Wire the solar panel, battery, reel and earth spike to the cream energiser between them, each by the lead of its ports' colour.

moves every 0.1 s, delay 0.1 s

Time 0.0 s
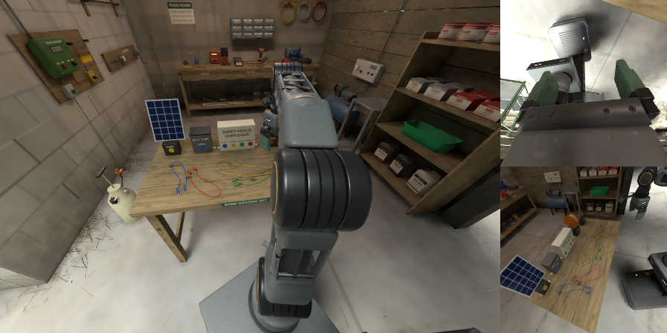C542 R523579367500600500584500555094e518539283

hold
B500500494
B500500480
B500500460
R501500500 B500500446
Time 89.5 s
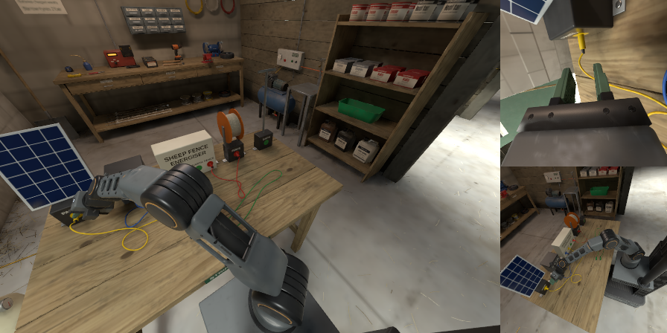C542 R356627331423564500559571539032e466563299

hold
R507500499501497499500
R516501499502493497500
R530503499504486495500
R541505499506479494500
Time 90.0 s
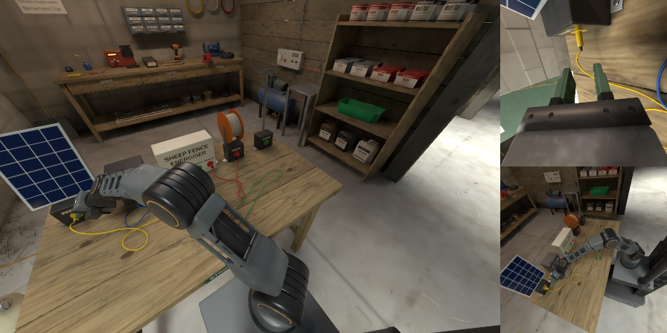C542 R359627331425566497558569543032e468562299

R550505499507475493500
R554505498508473493500
R555506498509473493500
R555506499510473494500
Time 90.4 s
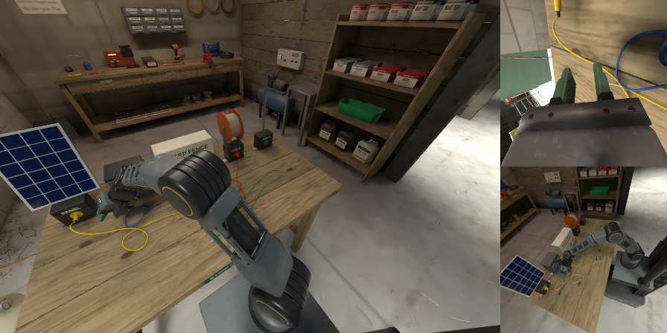C542 R378629330435573480546559567032e476555300

R555506499511472495500
R555506499511472496500
R555506500512473497500
R555505500512473499500
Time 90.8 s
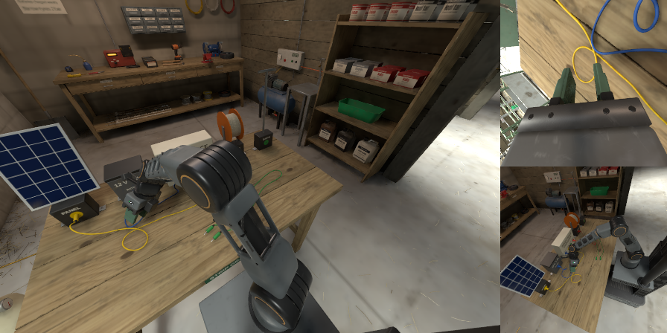C542 R401631329450581469518544588032e486550300

R555505500511472500500
R554505501511472500500
R554505501511473501500
R554505500511473503500
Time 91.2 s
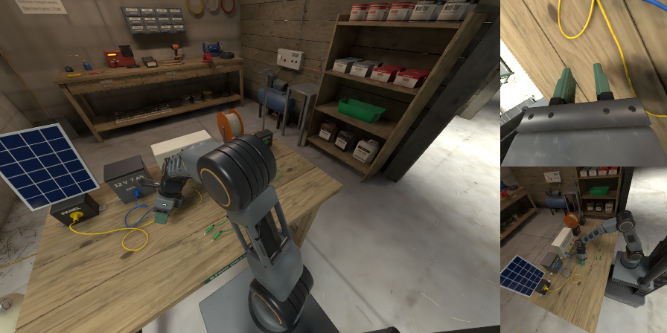C542 R424633329463587466481528594032e495545297

R554505501511473504500
R553505501511473505500
R551505501509474506500
R547504501508476506500
